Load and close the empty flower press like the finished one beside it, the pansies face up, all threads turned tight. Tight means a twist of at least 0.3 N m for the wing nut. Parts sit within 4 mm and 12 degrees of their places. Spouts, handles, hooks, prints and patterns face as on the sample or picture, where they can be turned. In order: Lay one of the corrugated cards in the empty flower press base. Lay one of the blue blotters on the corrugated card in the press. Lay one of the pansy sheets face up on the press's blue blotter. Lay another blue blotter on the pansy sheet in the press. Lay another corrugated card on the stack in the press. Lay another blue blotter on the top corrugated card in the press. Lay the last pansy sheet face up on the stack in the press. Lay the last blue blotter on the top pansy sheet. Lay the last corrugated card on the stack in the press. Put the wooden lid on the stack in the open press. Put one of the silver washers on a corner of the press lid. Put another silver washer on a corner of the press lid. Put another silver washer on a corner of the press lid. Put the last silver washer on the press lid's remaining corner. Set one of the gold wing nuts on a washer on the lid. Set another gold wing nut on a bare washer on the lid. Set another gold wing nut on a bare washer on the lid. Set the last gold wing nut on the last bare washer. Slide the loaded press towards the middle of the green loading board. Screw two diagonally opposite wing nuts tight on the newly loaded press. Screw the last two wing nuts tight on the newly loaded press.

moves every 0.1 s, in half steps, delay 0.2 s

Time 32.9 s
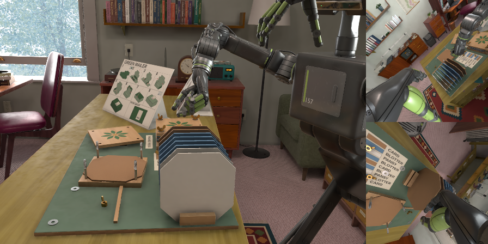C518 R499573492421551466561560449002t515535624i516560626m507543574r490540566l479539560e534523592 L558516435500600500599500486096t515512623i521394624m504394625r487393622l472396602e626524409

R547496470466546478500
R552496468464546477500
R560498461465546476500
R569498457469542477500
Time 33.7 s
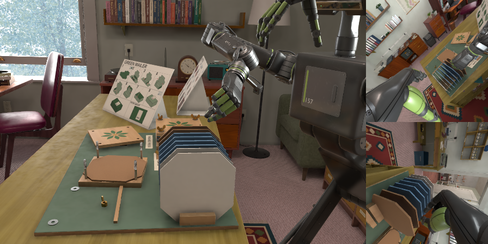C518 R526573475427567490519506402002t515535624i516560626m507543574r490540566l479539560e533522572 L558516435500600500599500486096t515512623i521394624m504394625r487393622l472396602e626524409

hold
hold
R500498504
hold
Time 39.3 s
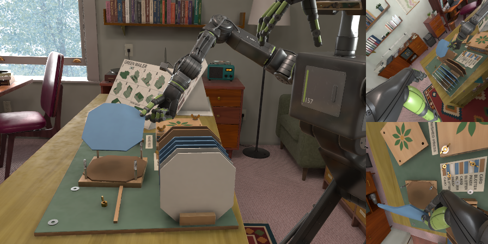C518 R470585507430525433502595533000t515539624i516553625m507545563r490543556l478542551e535518589 L558516435500600500599500486096t515512623i521394624m504394625r487393622l472396602e626524409

hold
hold
R499522497487498498500e488534514
R496546494477496497500e479566528
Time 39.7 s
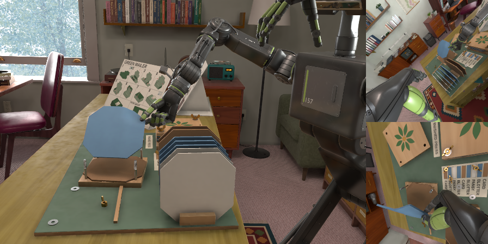C518 R470586507430525433501594534000t515539624i516553625m507545563r490543556l478542551e535519589 L558516435500600500599500486096t515512623i521394624m504394625r487393622l472396602e626524409

R497562496481498497500e478578525
R501562498e481576515
R502558501499500497500e486562506
R502548501499500493500e489550499
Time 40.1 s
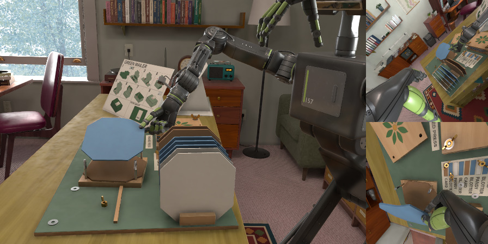C518 R470594506432519429503597524000t515539624i516553625m507545563r490543556l478542551e532529593 L558516435500600500599500486096t515512623i521394624m504394625r487393622l472396602e626524409

R502540501501500485500e493536496
R503534504504502479500
R500528504504502479500
R501530503502502479500
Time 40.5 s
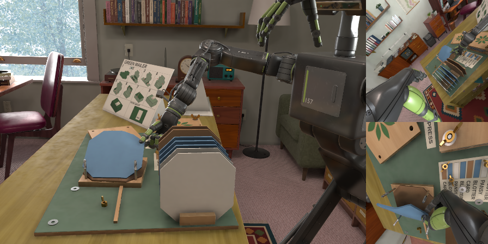C518 R470607506433525430511597524000t515539624i516553625m507545563r490543556l478542551e529541593 L558516435500600500599500486096t515512623i521394624m504394625r487393622l472396602e626524409

R501528503502502479500
R499524502502502479500t504518493i503483493
Rt501506498i501494498
R503500499500500496500t500499500i500501500
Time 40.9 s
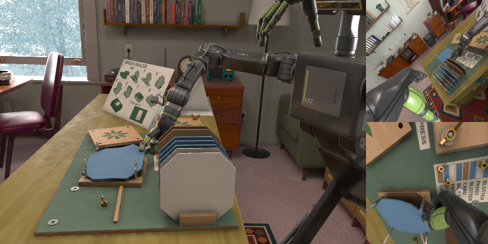C518 R469614507437537432526593525000t515539624i516553625m507545563r490543556l478542551e528544590 L558516435500600500599500486096t515512623i521394624m504394625r487393622l472396602e626524409

R505494498t500496500i499503500
R512498499t500496500i499503500
R518502500503500499500
R524504501504500497500t500499500i499503500m500500502r500499501l500499501
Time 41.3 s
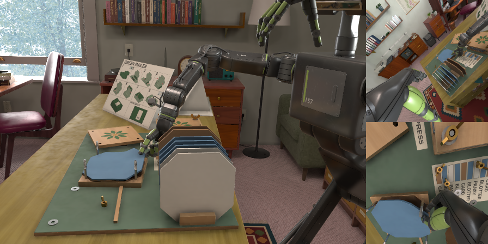C518 R470615507438539432530592526000t515537624i516556626m507545563r490543556l478542551e528544590 L558516435500600500599500486096t515512623i521394624m504394625r487393622l472396602e626524409

R529502501505500496500m500499505r500498503l500498502
R530502502505500496500m500500504r500498506l501498505
R520500501504500497500m500500504
Rm499501504
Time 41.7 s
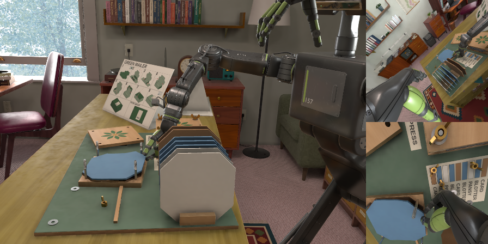C518 R475617506439543433533590528002t515535624i516559626m507544566r490541558l478540553e528543591 L558516435500600500599500486096t515512623i521394624m504394625r487393622l472396602e626524409

Rr500500502l500500502
Rm500500502r500500502
R505492498498502499500m500500502r500500502l500500502
R517458484492512494500r500500502l500500502e503476495
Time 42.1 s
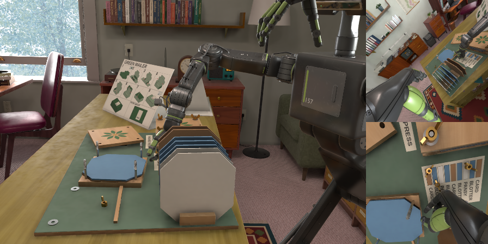C518 R477617507440544434534590529002t515535624i516559626m506545571r490541563l479539557e528543590 L558516435500600500599500486096t515512623i521394624m504394625r487393622l472396602e626524409

R530420468484522487500m500500502r500500502e506458496
R536400460480526486500l500500501
R538398461480526486500m500499501
R536402460480526486500m500499501
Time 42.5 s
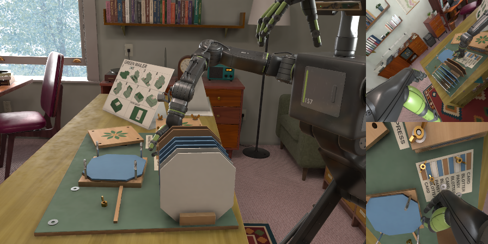C518 R479609503436543436540589521002t515535624i516559626m506545573r490541565l478539559e529538590 L558516435500600500599500486096t515512623i521394624m504394625r487393622l472396602e626524409

R536402460480528486500e510456485
R533402461480528486500e512454481
R536402460480528486500e513456480
R541408456477532484500e513458475
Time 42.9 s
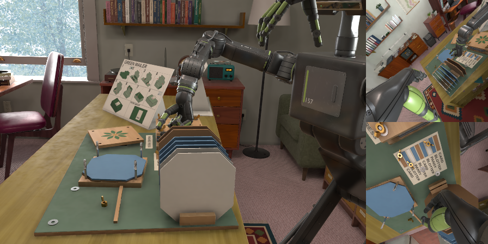C518 R487587495429542444552586498002t515535624i516559626m506544574r490541566l478539559e531529589 L558516435500600500599500486096t515512623i521394624m504394625r487393622l472396602e626524409

R546418449472536481500e512460468
R550442442469542477500e510468463
R550468440466548474500e509472455
R550486438463550475500e511474452
